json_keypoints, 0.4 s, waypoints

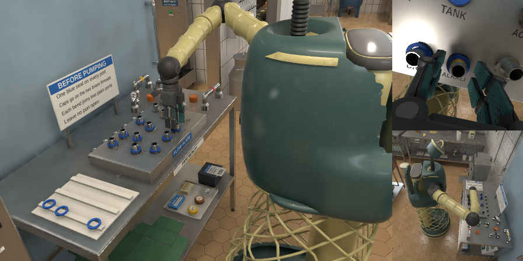R 502 -172 92, 0 0 -100, -19 -98 0, 48. Base. Camera 51 925 750, 27 -81 -51, -96 -28 -6
{"arm": {"points": [503.0, -171.5, 211.5, 509.0, -137.9, 91.5, 495.9, -205.1, 91.6]}, "base": [0.0, 0.0, 0.000]}

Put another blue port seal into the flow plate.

{"arm": {"points": [534.2, -102.9, 247.9, 540.7, -65.7, 128.0, 526.0, -139.5, 127.9]}}
